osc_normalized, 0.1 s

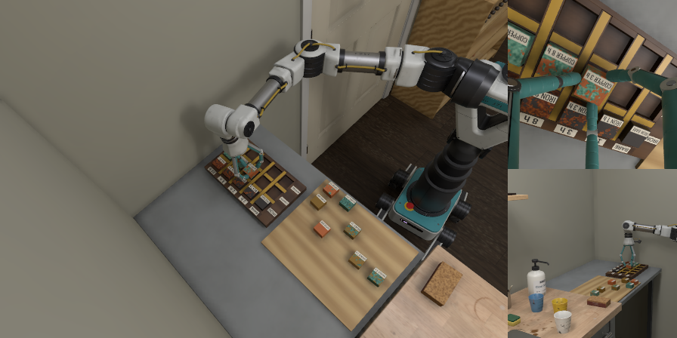R 557 -577 52, -9 14 -99, 18 98 12, 39, tips 0 -23 198, 24 13 199, -24 13 199. Base. Camera 965 -90 1145, -33 -37 -87, -61 79 -11

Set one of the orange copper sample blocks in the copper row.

[-0.005, 0.008, -0.013, -0.027, -0.017, -0.002, 0.73, 0.000, 0.000, 0.000, 0.000, 0.000, 0.000, 0.000, 0.000, 0.000, 0.000, 0.000, 0.000]
